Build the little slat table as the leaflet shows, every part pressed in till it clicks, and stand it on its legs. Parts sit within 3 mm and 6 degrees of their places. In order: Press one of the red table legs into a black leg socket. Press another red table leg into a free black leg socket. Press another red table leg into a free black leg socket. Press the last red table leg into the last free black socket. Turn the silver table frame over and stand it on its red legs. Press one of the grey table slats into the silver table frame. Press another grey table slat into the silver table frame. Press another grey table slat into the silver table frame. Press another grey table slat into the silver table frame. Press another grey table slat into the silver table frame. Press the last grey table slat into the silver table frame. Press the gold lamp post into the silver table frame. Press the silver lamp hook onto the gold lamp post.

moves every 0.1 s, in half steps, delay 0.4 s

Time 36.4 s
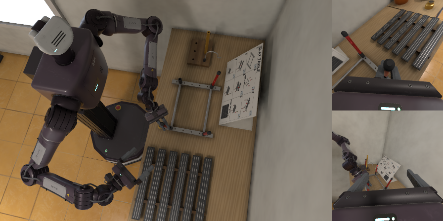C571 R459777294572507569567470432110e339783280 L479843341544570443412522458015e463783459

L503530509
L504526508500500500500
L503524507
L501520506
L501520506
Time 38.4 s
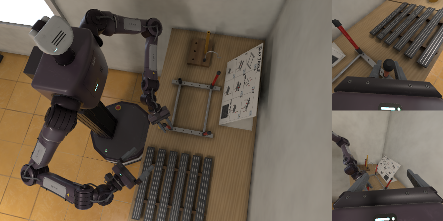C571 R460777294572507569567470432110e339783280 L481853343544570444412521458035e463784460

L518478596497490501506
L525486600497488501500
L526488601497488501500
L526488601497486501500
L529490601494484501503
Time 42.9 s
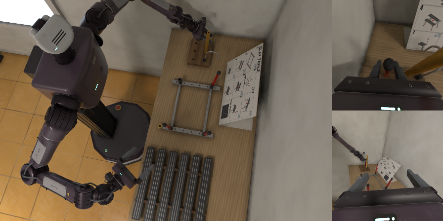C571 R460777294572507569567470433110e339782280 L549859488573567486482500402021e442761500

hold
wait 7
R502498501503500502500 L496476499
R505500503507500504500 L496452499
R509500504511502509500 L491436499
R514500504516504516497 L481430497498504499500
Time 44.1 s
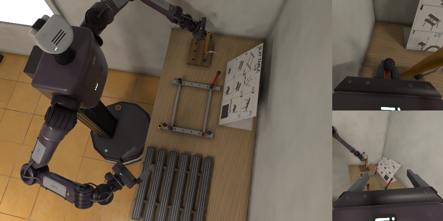C571 R460777294572507569567470433110e339782279 L549859488573567486481500402015e442761500

R519500508521504519500 L456430495497510498500
R522500510524504518492 L428440488496514495500
R522500510526504519500 L417456469494518494500
R521502509526506522482 L418470446492520494500
R522506507526506522500 L429482426492518494500
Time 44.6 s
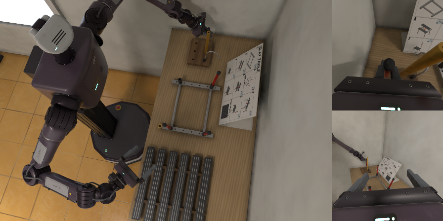C571 R463777295573507568568484429110e342784279 L545845488573566484480500402015e432751507

R522508507526506522469 L437492415494518494500
R520508506526506522500 L443498409494518494500
R516508508524506521486 L444502407494518494500
R513508509524506521500 L445502409494516494500
R511508509527506520493 L445502409493516496500
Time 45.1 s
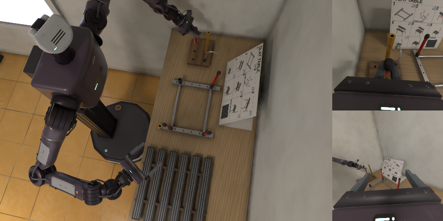C571 R470778298575505567565516426088e347789279 L525836475573561469464496407015e419742512

R512508508527504520500 L445504409493518496500
R512508508526504519497 L447506407493518493500
R511510505526506522500 L450508412494518494500
R510508507526506522500 L455510422494516494500
R508504506521504516500 L470516444495510497500
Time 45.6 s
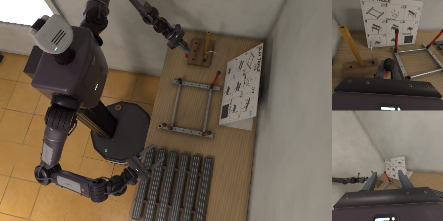C571 R475781301577504564554548431059e351793281 L510836449570556454449493414015e419743511

R504504505514502512500 L483522467498506499500
R501502503 L493514486
R497498501502500501503
hold
hold
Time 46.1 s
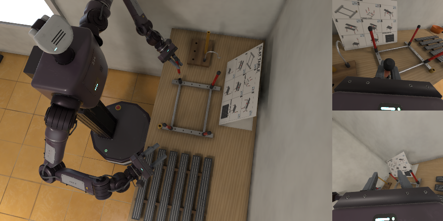C571 R478783302579504561541571442056e353796283 L499840429565550443438492422015e425750510

hold
R500500500500500500503
R500500500500500500496
hold
hold
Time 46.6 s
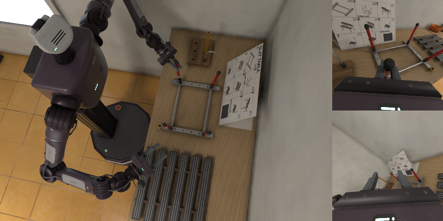C571 R478783302579504561540573444059e353796283 L499841428565550443437492423015e425750510

R496498499501502498506
hold
R497498501500500500500 L498508499498500499500
L501522496
L503528495
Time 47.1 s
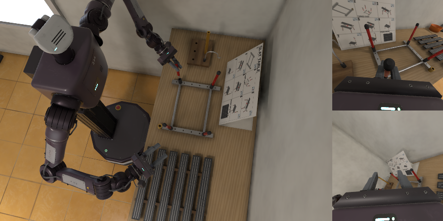C571 R479783302579504561540573444055e353796283 L499841428565550443437492423015e425750510

L503528495
L501526496
L499522494
L499522494
L501522496
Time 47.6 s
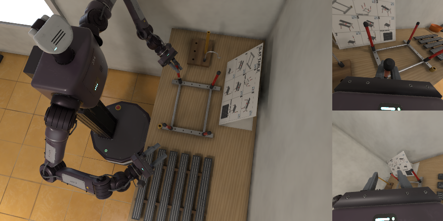C571 R479783302579504561539573444055e353796284 L500846427565549442437492423015e428754508

L499516497
L497508498
L497508498
hold
hold
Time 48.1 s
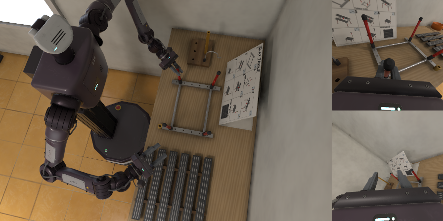C571 R478783302579504561539573444055e353796284 L500852426565549442437492423015e431759506

R502502501505500503500 L497504501499500502520
R505504503512502511500 L497502501
R507504504519504515500 L497500501
R508506506524504518500 L497498501500500500500
R508508506527504520500
R508508503527506520500 L496496502
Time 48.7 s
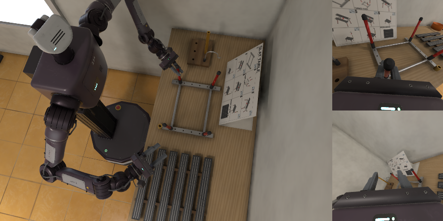C571 R479784303579504561538575446055e354797284 L500852426565549442437492423015e431759506

R508508503527506520500 L485488512
R508508503527506520500 L472476520500500500503
R506508502526506519500 L475462517503498502500
R507508500524506518500 L490454501506494506509
R506508499521504516500 L523458472507490512500
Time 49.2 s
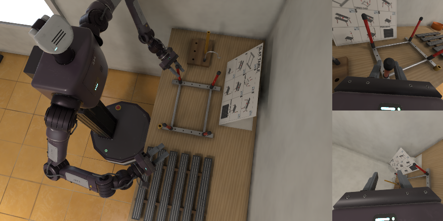C571 R482786303581504558522590463055e355799286 L500852426565550442437492423035e431758506

R505508496517504514500 L553468446511488517513
R505506496513502509500 L558478428511488519500
R503504499507502504500 L547486418511488519500
R497500501503500502500 L531496413511486519500
L518504408512486518500e587544438
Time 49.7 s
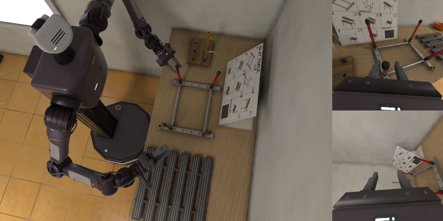C571 R484788304583506555502599486055e358802289 L500842425564556448442491419048e428752508

L506510408512488518500e590542423
L498516405512488518505
L493522406512488518500
L490524407511488517500
L487526407511488517500
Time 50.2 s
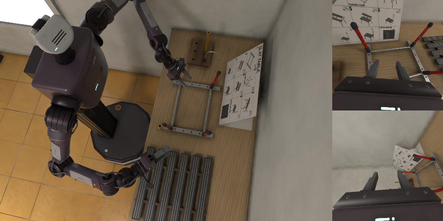C571 R485789304583506555498600492055e358803290 L510841401558572463455491411048e449763494

L484530408511488519500
L483530410511488519497
L480532410511488517500
L481536413511488517500
L482542418509488516500
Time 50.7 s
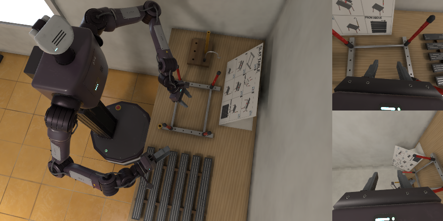C571 R485789303583506555498600492055e358803290 L509848375549584477466494406053e465777463

L490554436507492512500
L504562457504496508500
L513554480502498504500
L512538496
L508520503
